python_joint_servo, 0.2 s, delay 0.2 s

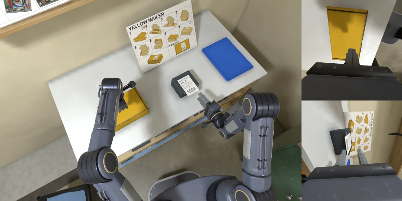R joints 2 53 -23 124 -27 -81 -91, 551 -228 103, 97 21 -14, 14 3 99, 36. L joints -1 46 10 65 -29 73 -60, 602 191 178, 4 1 -100, -97 -22 -4, 0. Torso joints 580. Base. Camera 202 128 1078, 39 -9 -92, -30 -95 -3
right.servo_j([0.037, 0.925, -0.396, 2.159, -0.476, -1.420, -1.593])
right.gripper.move(0.036)
left.servo_j([-0.020, 0.801, 0.176, 1.129, -0.510, 1.272, -1.045])
left.gripper.move(0.000)
torso.move(0.580)
base.move(0.000, 0.000, 0.000)

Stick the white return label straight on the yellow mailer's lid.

right.servo_j([0.033, 1.028, -0.360, 1.997, -0.426, -1.354, -1.574])
left.servo_j([-0.019, 0.799, 0.176, 1.132, -0.510, 1.271, -1.045])
base.move(0.000, 0.000, -0.001)
